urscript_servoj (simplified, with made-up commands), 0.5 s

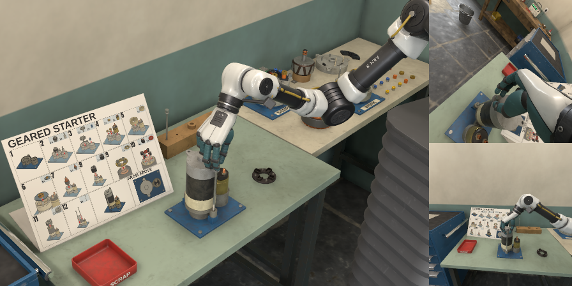R joints 21 22 100 37 -86 -20, 522 -303 207, 0 -1 -100, 89 46 -1, 15, tips 15 32 124, 23 62 126, 6 62 126, -10 41 66, -22 39 59. Torso joints 449. Base. Camera 1197 760 1107, -44 -71 -56, -86 50 5
servoj([0.3719, 0.3889, 1.7455, 0.6454, -1.5033, -0.3474])
rq_move(214)
set_thumb([0.015, 0.032, 0.124])
set_index([0.023, 0.062, 0.126])
set_middle([0.006, 0.062, 0.126])
set_ring([-0.010, 0.041, 0.066])
set_little([-0.022, 0.039, 0.059])
set_torso([0.449])
set_base([0.000, 0.000, 0.0000])

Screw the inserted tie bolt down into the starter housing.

servoj([0.6807, 0.4029, 1.2915, 1.0192, -1.8784, -1.2764])
set_ring([-0.010, 0.040, 0.066])
set_little([-0.021, 0.039, 0.059])
set_base([0.000, 0.000, -0.0001])
